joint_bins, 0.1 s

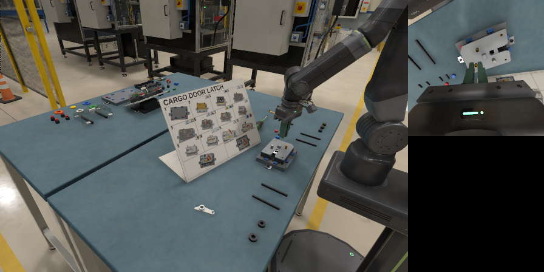R joints -26 17 119 -1 45 -138, 352 66 99, 0 -1 -100, 27 96 -1, 7. Torso joints 487. Base. Camera 141 887 553, 51 -69 -52, -80 -60 2

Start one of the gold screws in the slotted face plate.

120 133 122 128 129 108 0 128 128 128 128
